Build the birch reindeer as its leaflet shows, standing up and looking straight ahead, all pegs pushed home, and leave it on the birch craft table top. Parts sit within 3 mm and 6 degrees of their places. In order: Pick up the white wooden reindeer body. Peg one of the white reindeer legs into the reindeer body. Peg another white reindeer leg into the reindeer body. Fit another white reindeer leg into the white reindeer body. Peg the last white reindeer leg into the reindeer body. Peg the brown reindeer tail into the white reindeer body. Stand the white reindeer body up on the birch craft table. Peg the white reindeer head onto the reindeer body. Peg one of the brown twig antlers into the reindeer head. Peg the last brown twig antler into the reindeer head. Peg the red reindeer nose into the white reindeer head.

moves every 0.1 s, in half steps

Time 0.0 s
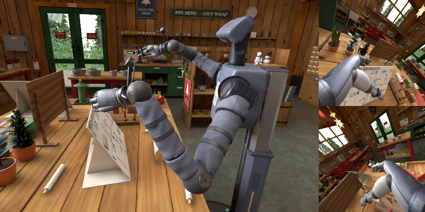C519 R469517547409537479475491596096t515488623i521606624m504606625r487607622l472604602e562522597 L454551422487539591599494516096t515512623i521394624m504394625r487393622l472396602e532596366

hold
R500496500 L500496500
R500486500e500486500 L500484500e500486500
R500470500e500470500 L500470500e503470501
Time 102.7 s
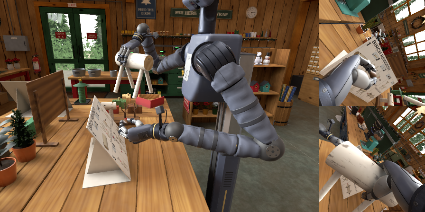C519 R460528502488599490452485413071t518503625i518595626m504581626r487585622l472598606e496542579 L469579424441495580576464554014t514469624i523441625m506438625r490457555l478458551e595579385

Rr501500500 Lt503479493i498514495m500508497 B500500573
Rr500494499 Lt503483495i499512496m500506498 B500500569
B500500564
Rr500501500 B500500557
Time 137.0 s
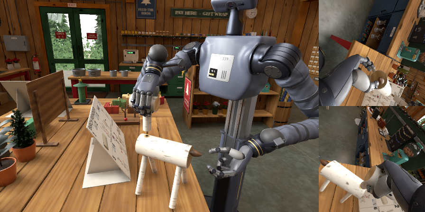C519 R494559406500600500463500407021t515529622i521562623m505567624r487562622l472570609e482556492 L548592383401491514515414548038t515479624i524426625m506426625r490460566l478460560e670571424

R500506500500504500500
R498510501
R501510502500502500500
R501510502
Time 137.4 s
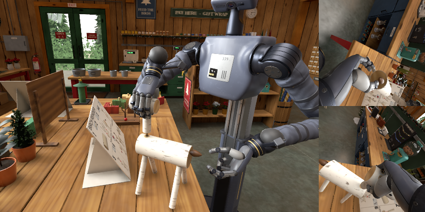C519 R493561406500600500461501408021t515529622i521562623m505567624r487562622l472570609e483557492 L547592383401491514514414548038t515479624i524426625m506426625r490460566l478460560e670571424

R500508500
R500504500
hold
Rt500529490i500485495l500494499
hold
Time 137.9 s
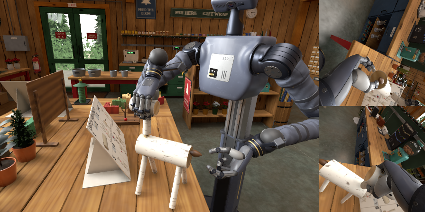C519 R493562406500600500461500408020t515529622i521561623m505566624r487562622l472569609e483558493 L548592383401491514515414548038t515479624i524426625m506426625r490460566l478460560e670571424

R500500500
R500506500499500498500
R499512503
R499516503
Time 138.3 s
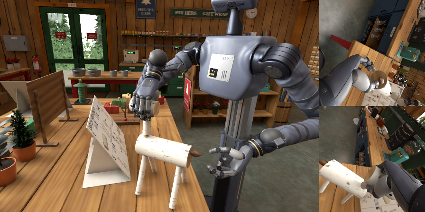C519 R493563406501600499461500408020t515528622i521561623m505566623r487562622l472569608e483559494 L548592383401491514515414548038t515479624i524426625m506426625r490460566l478460560e670571424

R500522500
R500524500501498497500
R499528503t500530490i499487497l500496500
R498532504
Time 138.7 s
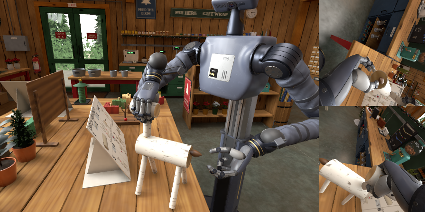C519 R494566406502600498462499408018t515529622i521558622m505565623r487562622l472567608e484561495 L548592383401491514515414548038t515479624i524426625m506426625r490460566l478460560e670571424

R497532502i500490498m500488496l501496500
R495526503
hold
hold
R498512501
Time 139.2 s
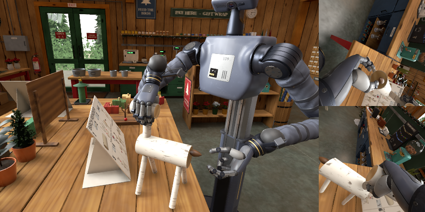C519 R494568406502600498462499407017t516529622i522558623m505565622r487562622l472566609e484562496 L548592384401491514515414548038t515479624i524426625m506426625r490460566l478460560e670571424

R498506501
R498502501500500500500
R501500502t499522493i499493498m500492497l501498500
R501500502t499508498i500498499m500497499l500499500
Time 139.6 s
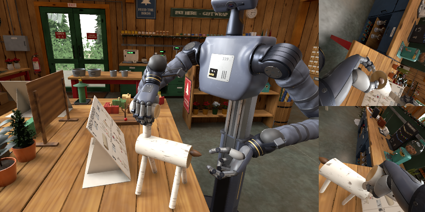C519 R494568406502600498462499407018t516529622i522558623m505565623r487562622l472566609e484562496 L548592383401491514515414548038t515479624i524426625m506426625r490460566l478460560e670572424

R500500500500500500500t500499500i500501500m500501500r500501500l500501500
Rt500498500i500502500m500502500r500503500l500502500
Rt500499500i500502500m500503500l500503500
Rr500503500
Rt500498500i501505500m500504500r500505500l500505500
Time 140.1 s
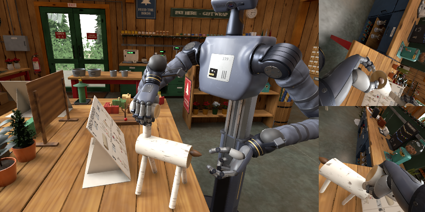C519 R494568406502600499462499407025t516525623i522561623m505568623r487565622l472569609e484562496 L548592383401491514515414548038t515479624i524426625m506426625r490460566l478460560e670571424

Rt499495501i500511501m500503501r500510500l500507500
Rt499494502i499514502m500504502l500507500
Ri499509502r500505500
Rt500496501i499505501m500505501r500504499l500504501
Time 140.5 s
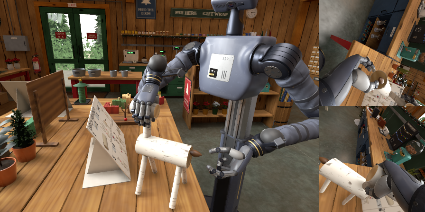C519 R494568406502600499462499407039t515519624i521575625m505572625r487575622l472577609e484562496 L548592383401491514515414548038t515479624i524426625m506426625r490460566l478460560e670571424

hold
Rt500498500r500502500l500501500
hold
Rt500497500i500503500m500503500r500502500l500502500
Rr500502500l500503500
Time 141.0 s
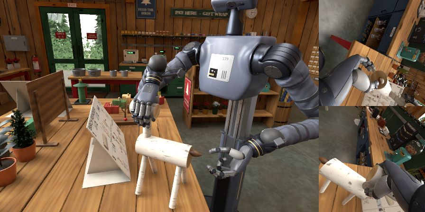C519 R494568406502600499462499407046t515516625i521577625m504577625r487578622l472579609e484562496 L548592383401491514515414548038t515479624i524426625m506426625r490460566l478460560e670571424

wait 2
Rt500497500i500503500m500503500r500503500l500503500
hold
Rt500498500
hold
Rt500497500i500503500m500503500r500503500l500502500
hold
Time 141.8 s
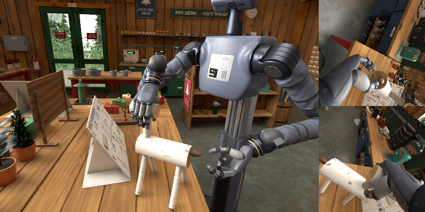C519 R494568406502600499462499407056t515511625i521582625m504582625r487583622l472585609e484562496 L548592383401491514515414548038t515479624i524426625m506426625r490460566l478460560e670571424

Rl500502500
hold
Rt500497500i500503500m500503500r500503500
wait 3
Rt500497500i500503500m500503501r500503500l501503500
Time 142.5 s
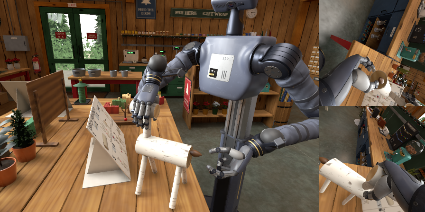C519 R494568406502600499462499407065t515507625i521587625m504587625r487587622l472587609e484562496 L548592383401491514515414548038t515479624i524426625m506426625r490460566l478460560e670571424

hold
Rm500502500
Rl499501500
Rt500497500i500503500m500503500r500503500l499504498
R501500502l499505498
hold
Rl499505498
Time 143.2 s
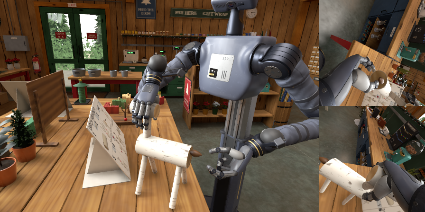C519 R494568406502600499462499407075t515502625i521592625m504592626r487593622l472593608e484562496 L548592383401491514515414548038t515479624i524426625m506426625r490460566l478460560e670571424

R500496500t500495500i500505500m500505500r500505500l500506498
R498474501t500494500i500506500m500506500r500506500l500507497
R498452501t500495500l500503498
R500442500l500501500
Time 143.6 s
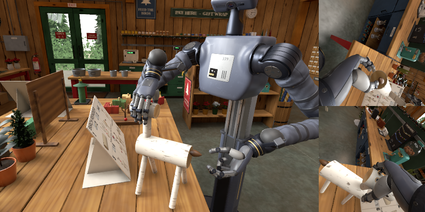C519 R494561406502600498462499407087t515496625i521598625m504598626r487598622l472599605e483559494 L548592383401491514515414548038t515479624i524426625m506426625r490460566l478460560e670571424

R500442500
R498442501l500499501
R496444505497502499500t500503500i500496500m500497500r500496500l500501500e486466488
R482452513487510494500t500511500i500488500m500489500r500488500l500494503e486482515
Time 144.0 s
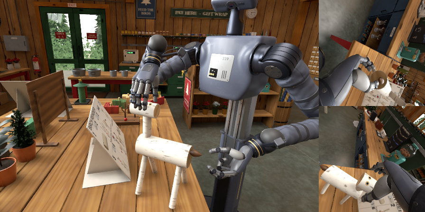C519 R493548407503600496461497408083t515497625i521595625m504596626r487596622l472599605e480552489 L548592383401491514515414548038t515479624i524426625m506426625r490460566l478460560e670571424

R465466523475518489500i500488500m500489500l500490504
R446480534464526486500t500510500i500488500m500489500r500488500l500489503
R435488543459532482500t500510500i500488500m500488500r500488500l500488501
R427488550465536484500t500510500i500488500m500488500r500488500l500491500
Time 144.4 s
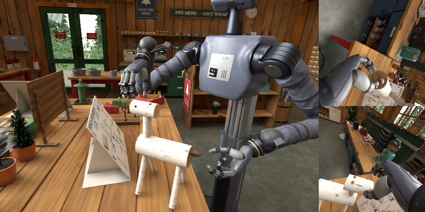C519 R483544412510595472444482419058t515509625i521581626m504583626r487582622l473585610e480558503 L548592383401491514515414548038t515479624i524426625m506426625r490460566l478460560e670571424

R422482553478536487500t500509500i500489500m500488500r500489500l499494499
R419472555496534493500t500509500i500495500m500494500r500495500l499492499
R414466555511532496500t500502499i500498499m500498499r500497500l500494500
R412464559520532495500t501516497i500490498m500494498
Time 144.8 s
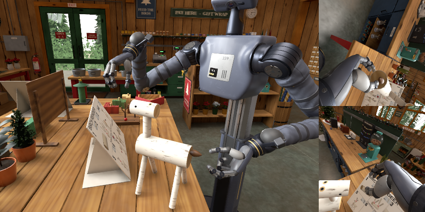C519 R462537425507594466422484440037t515520624i521571625m504572625r487572622l473574609e478557512 L548592383401491514515414548038t515479624i524426625m506426625r490460566l478460560e670571424

R412466563523532496500t500501500i500499500m500499500l500499500
R420474568522530498500t501512497i500495499m500496499
R430488571520528498500t500496501i500504501m500501501e475448545
R441506574515528498500i500503501e481450569
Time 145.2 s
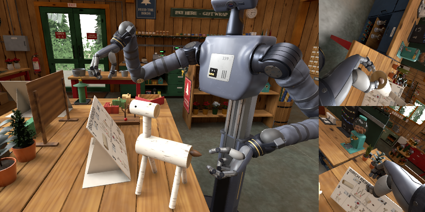C519 R444533441503598480410494457026t516527623i521568625m504569625r487571622l472573609e472545517 L548592383401491514515414548038t515479624i524426625m506426625r490460566l478460560e670571424

R452520580512530497500e494470576
R464538584508528498500m500501500e510498576
R475554587503528498500e523518582
R485566588500528500500
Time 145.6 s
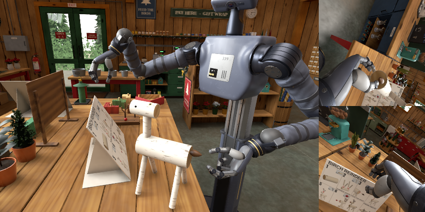C519 R437543460501599483402497478032t515523624i521570626m504570625r487571622l472573609e473543535 L547592383401491514515414548038t515479624i524426625m506426625r490460566l478460560e670571424

R491574591498526501500
R494578592497526499500
R495576594499526498500
R495574594499528498500
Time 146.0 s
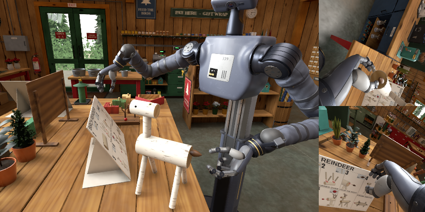C519 R435560480498598482400497498032t515523624i521570626m504570625r487571622l472573609e484547557 L548592384401491514515414548038t515479624i524426625m506426625r490460566l478460560e670571424

R497570594499532498500
R500562598501536497500
R501556599502540496500
R503550603502544496500
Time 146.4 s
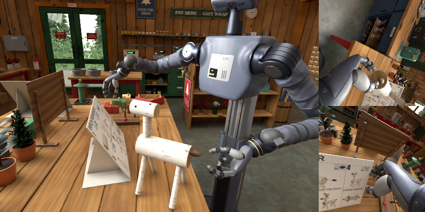C519 R434574502495598483404500527032t515523624i521570626m504570625r487571622l472573609e495542574 L548592383401491514515414548038t515479624i524426625m506426625r490460566l478460560e670571424

R506544605503548494500
R510536608505552492500
R510530612508554493500
R512524616508558490500
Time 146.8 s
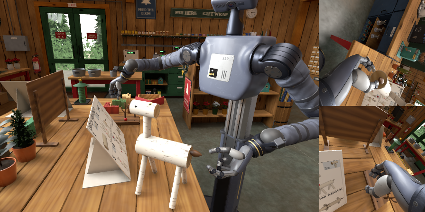C519 R435580523493599487418502558032t515523624i521570626m504570625r487571622l472573609e503536583 L548592383401491514515414548038t515479624i524426625m506426625r490460566l478460560e670571424

R515520616508564490500
R516516618508566490500
R516516618508564490500
R518520610507560489500e516510504
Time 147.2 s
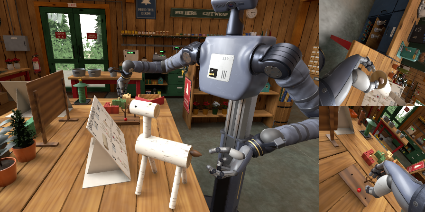C519 R438584549495600495455502589032t515523624i521570626m504570625r487571622l472573609e510542585 L548592383401491514515414548038t515479624i524426625m506426625r490460566l478460560e670571424

R516528595507554489500e505486509
R510542568508540493500e499484505
R505554544504524495500
R503566521502512496500
